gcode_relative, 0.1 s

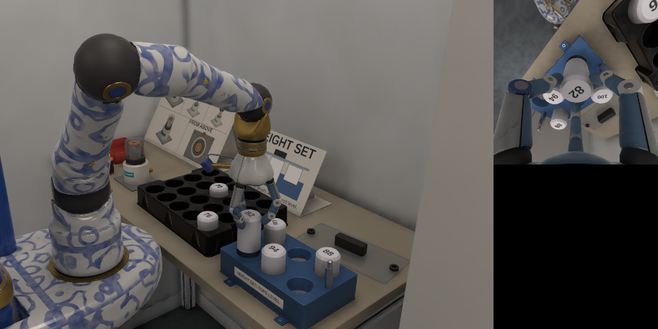R 339 -185 148, 0 0 -100, 98 21 0, 44, tips 0 -29 146, 27 15 146, -26 15 146. Base. Camera -319 -881 673, 63 68 -39, 74 -67 2

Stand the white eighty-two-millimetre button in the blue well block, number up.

G91 G1 X0.2 Y1.2 Z-3.6 A0.0 B0.0 C0.0 S29.5
